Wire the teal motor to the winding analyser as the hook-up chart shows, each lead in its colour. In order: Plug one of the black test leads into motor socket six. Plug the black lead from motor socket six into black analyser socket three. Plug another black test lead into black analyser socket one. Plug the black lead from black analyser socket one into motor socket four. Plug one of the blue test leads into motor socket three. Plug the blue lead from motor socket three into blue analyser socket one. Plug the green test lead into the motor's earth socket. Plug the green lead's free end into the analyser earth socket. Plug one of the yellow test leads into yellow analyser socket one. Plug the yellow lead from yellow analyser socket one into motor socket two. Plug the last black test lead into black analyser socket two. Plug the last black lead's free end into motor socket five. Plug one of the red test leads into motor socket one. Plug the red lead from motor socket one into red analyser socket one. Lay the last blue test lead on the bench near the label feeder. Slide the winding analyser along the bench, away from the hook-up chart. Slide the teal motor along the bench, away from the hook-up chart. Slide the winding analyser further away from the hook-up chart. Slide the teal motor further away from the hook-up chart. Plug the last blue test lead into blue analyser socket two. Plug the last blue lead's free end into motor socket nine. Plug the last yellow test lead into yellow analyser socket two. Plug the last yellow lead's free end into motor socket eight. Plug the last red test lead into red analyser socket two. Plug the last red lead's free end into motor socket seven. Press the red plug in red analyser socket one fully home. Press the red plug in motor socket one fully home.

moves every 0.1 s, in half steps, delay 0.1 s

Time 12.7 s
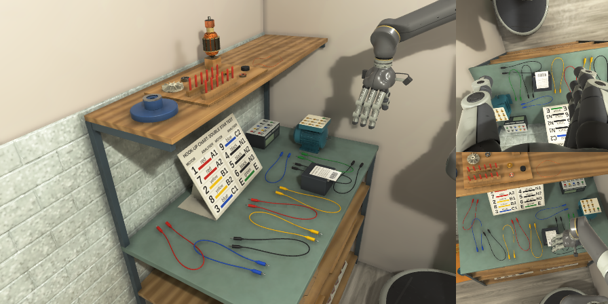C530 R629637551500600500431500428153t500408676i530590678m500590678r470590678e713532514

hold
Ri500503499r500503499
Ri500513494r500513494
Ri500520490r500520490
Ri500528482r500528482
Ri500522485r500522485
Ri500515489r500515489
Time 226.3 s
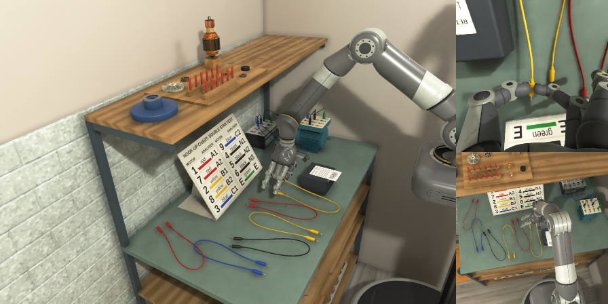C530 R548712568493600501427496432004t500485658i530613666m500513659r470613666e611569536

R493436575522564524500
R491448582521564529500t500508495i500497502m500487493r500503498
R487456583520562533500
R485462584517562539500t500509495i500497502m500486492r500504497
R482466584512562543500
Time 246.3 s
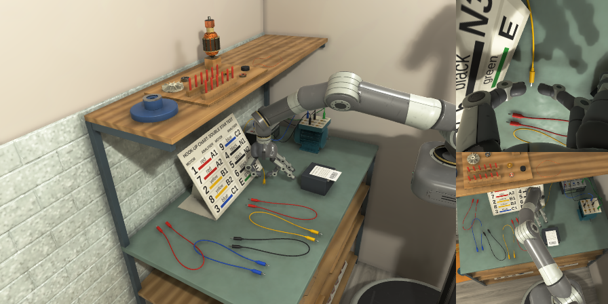C530 R528717576500600500600500490020t500477658i530625657m500521660r470625657e585600511

hold
hold
hold
R500518508
R501534516500502500500
R501538516
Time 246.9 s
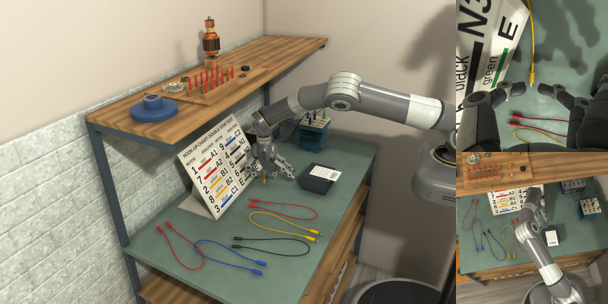C530 R529720577500600500600500490020t500477658i530625657m500521660r470625657e584603513

R500530508
R501524504
R501518501
R500510500
hold
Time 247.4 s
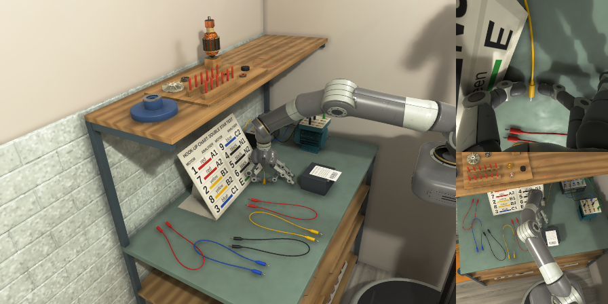C530 R528727579500600500599500489020t500478658i530625657m500521660r470625657e584607515

hold
Rt500506500m500495500
hold
hold
Rt500504500m500496500
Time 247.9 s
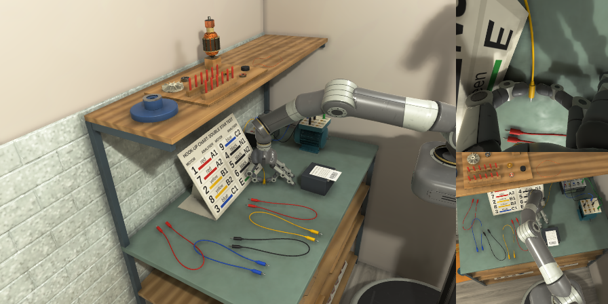C530 R528727579500600500599500489012t500482657i530625657m500517660r470625657e584607515

Rm500496501
Rt500503501m500496501
Rt500501499i500499501m500496498r500499501
Rt500507495i500495505m500487492r500494505
R500504500t500512491i500493506m500478485r500493506
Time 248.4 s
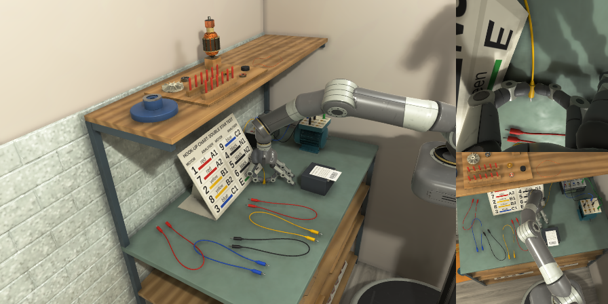C530 R528727579500600500599500489006t500484658i530624657m500514660r470624657e584606515

Rt500514491i500493506m500477485r500492506
Rt500515491i500492506m500477485r500492506
Rt500515492i500492506m500477486r500492506
Ri500492506r500492506
Ri500492506r500492506
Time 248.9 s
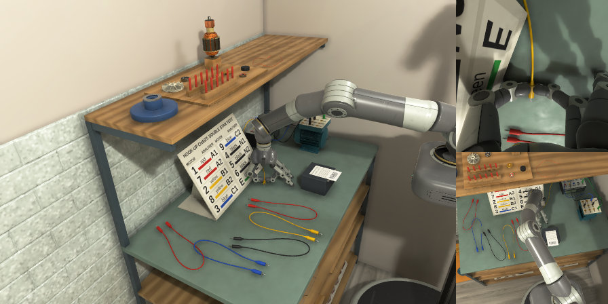C530 R529727579501600500599499489003t500486657i530618662m500512659r470618662e584607515

Rt500512493m500480488r500492506
R501492504504496504500t500510494i500492506m500483490
R505472512511492506500t500508496m500486493r500492505
R517452528519484509500t500506497i500494504m500490495r500492505
R534440542528474512500t500505497i500498501
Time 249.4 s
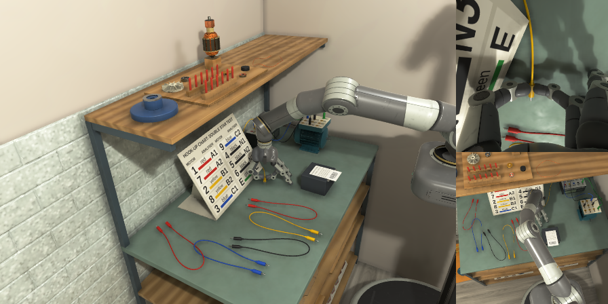C530 R531721582498600508600502496003t500486657i530610669m500512660r470608669e585600511

R542438551533470516500
R544444554535472514500t500506496m500489494r500501500
R542450551533476516500t500508496i500499500m500487493
R540454550530480515500r500501500
R538458544529484514500t500509495m500486492r500499500
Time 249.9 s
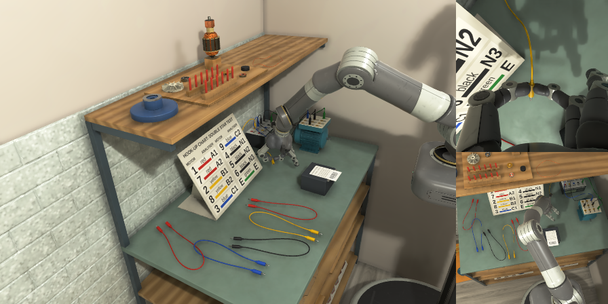C530 R541706597478591535596514524003t500485657i530608669m500512660r470609669e596577511

R532464538525486512500
R530466532522490512500t500510494i500499501m500484491r500499500
R528466531522492512500i500498501r500499501
R527460529525492512500t500511494i500497502m500483490r500498501e576460574
R528450531529494514500
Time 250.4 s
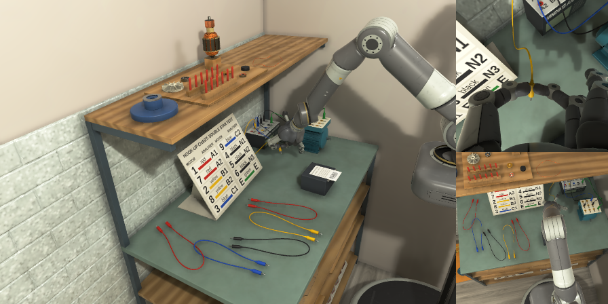C530 R550696607464578552591517537003t500486658i530606670m500512660r470607670e615562530

R533444530532498517500t500512493i500498501m500481489r500497502
R537438531535504517500
R538436533536510513500i500498501m500480487r500497502
R537438534538516509500t500513492i500498501m500479486
R535438535537524504500i500497502r500497501
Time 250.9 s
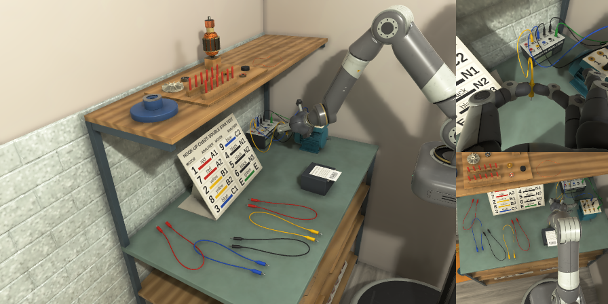C530 R559678616459552575591516539003t500486658i530603672m500512660r470603673e624556532

R537444537534528501500
R538448541533532497500t500514491i500497502m500477485r500498501
R540454547529536493500
R543458556526536490500t500515491i500497501m500476484r500497501
R547466566523536487500
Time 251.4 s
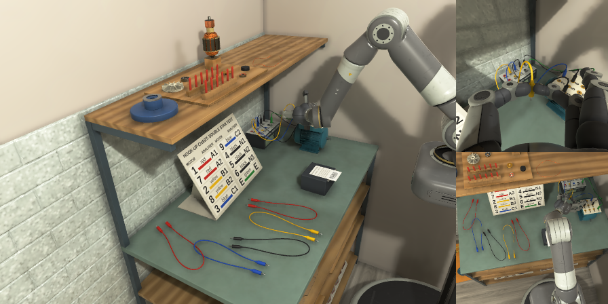C530 R570664627482531593598505517003t500486658i530600674m500512660r470600674e618557527

R551478576519534485500t500516490i500497501m500475482r500497501e467540520
R554502586510528488500
R553528587503522489500i500498501m500474482r500498501
R539554572500516492500
R526570552500512494500
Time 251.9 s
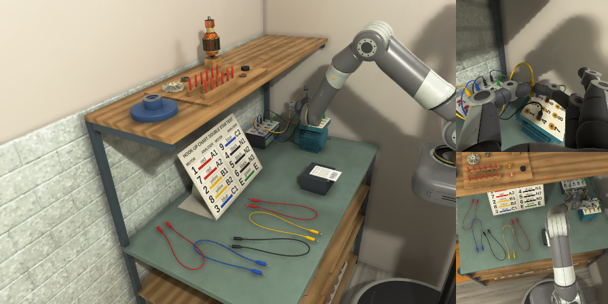C530 R585666650511521597599492490003t500486658i530596675m500512660r470596675e609571536

R513566532
R504548516500502500500
R503522506
hold
R500500500
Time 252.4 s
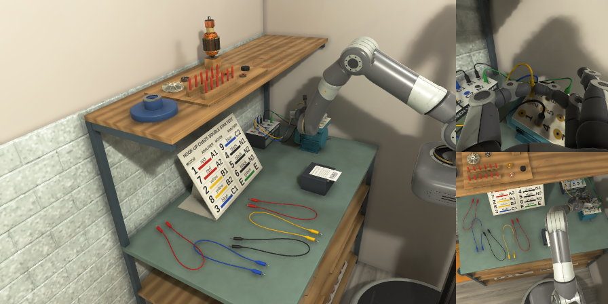C530 R587677655514520597599491487003t500486658i530596676m500512660r470596675e605581540

hold
hold
Ri500506497r500506497
Ri500516491r500515491
Rr500516491
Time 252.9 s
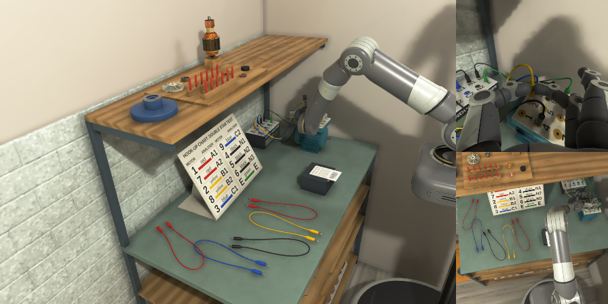C530 R587677655514520597599491487003t500486658i530598674m500512660r470598674e605581540

Ri500515490r500515490
Ri500515489r500512492
Rr500510493
Ri500508494
Ri500505496r500506495
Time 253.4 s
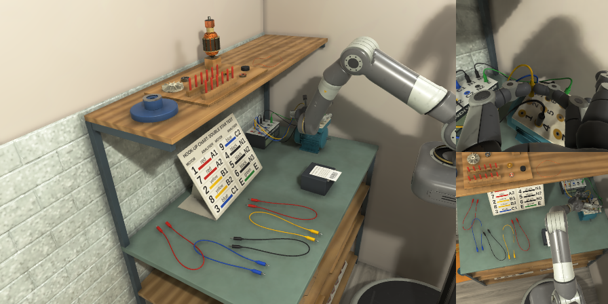C530 R587677655514520597599491487003t500486658i530621659m500512660r470620661e605581540

hold
hold
hold
hold
R498514504
R498526510
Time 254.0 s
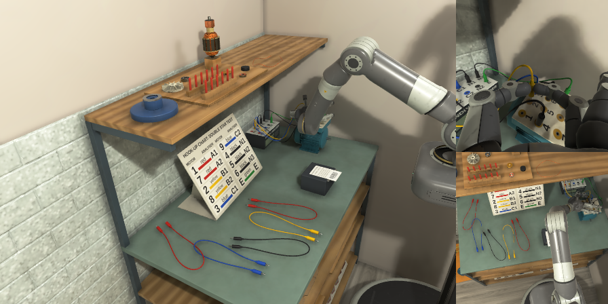C530 R587677655514520597599491487003t500486658i530625656m500512660r470624657e605581540

R500524511
R501512507
R503506506
R501506504
R500506503
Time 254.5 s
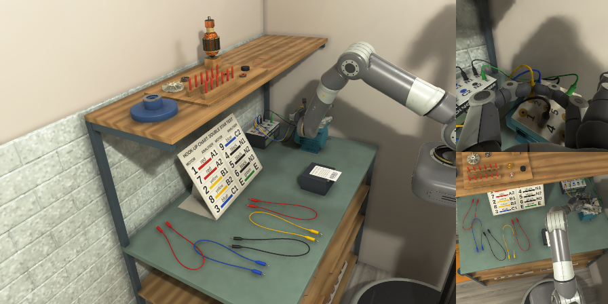C530 R587682657514520597599491487003t500486658i530625656m500512660r470624657e603585543

R501506499
R500506497
R500506494
R502506487
R502506482
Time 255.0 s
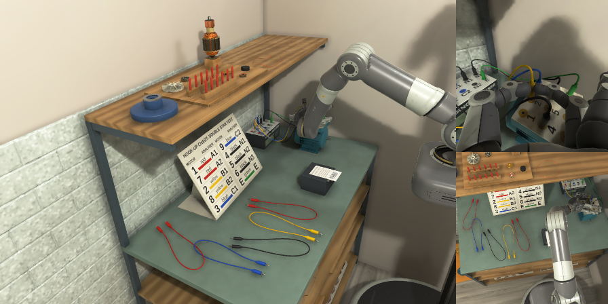C530 R587682657514520597599491487003t500486658i530625656m500512660r470624657e603586542

hold
R502510493497498500500
R502512496497492500500
R503510494497490500500
R500508494499506499500
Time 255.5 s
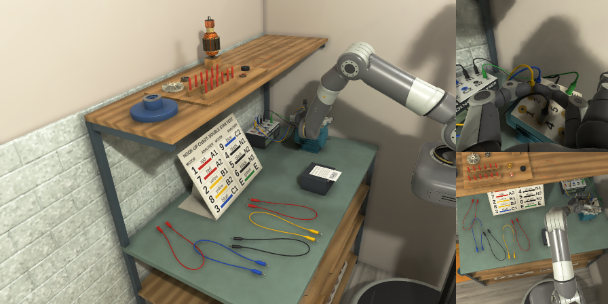C530 R587683656511520597599491490003t500485659i530625656m500512661r470624657e603585542

R499508496499522499500
R499510496499508499500
R502510496497486500500
R502512496499490501500
R502512496497502500500
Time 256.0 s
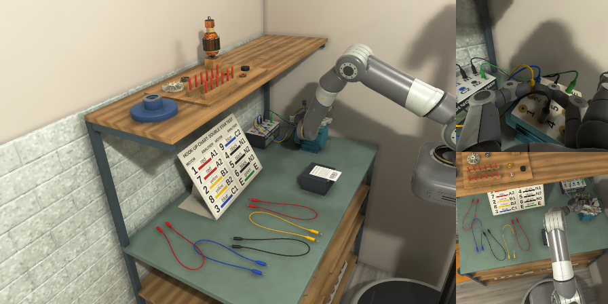C530 R587683656513520597599491489003t500485659i530625656m500512661r470624657e602586542

hold
R502514496497502500500
hold
hold
R500506497t500509495m500486492r500501499
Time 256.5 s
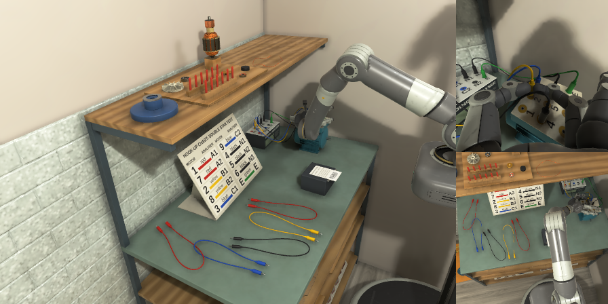C530 R587683656514520597599491488003t500485659i530625656m500512661r470624657e602586542

R500502500t500499500m500499500r500499500
R500500500t500498500m500501500r500499500
R500498500t500497500m500503500r500500501
R501484499t500496500m500504500r500501500
R503470497t500495500m500505500
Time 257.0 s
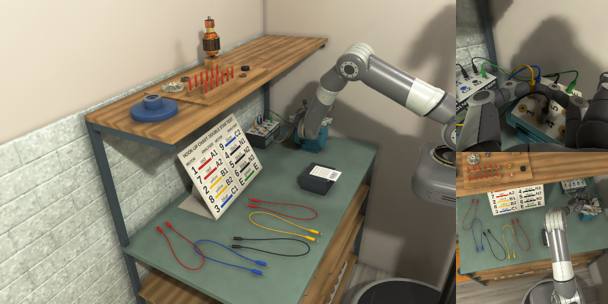C530 R587683656514521597599491488006t500484659i530625656m500513661r470624657e602586542

R503476497t500497499
Rm500502499
Rr500503498
R500500500r500503497
Rt500505500m500496500r500504496
